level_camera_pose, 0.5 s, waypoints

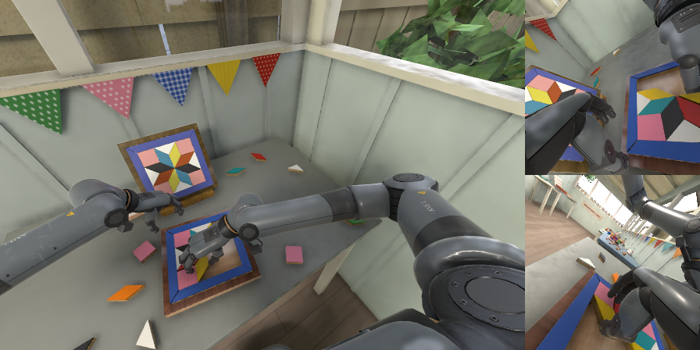R -172 572 232, -28 96 -10, -88 -30 -36, 40, tips 16 19 123, 26 76 125, 6 75 125, -13 41 61. L -301 538 357, -1 100 -1, -58 -1 -81, 66, tips 17 -5 123, 27 -88 125, 6 -89 125, -13 -40 66. Base. Camera 625, 0 69 72, 100 0 0
R457643308472596490412470464040t500500500i500500500m500500500r500500500 L425635339499600499442499419066t500500500i500500500m500500500r500500500 B500500500

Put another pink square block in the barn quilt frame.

R471632318478597494407477472065t500487500i501512500m500513500r500499505
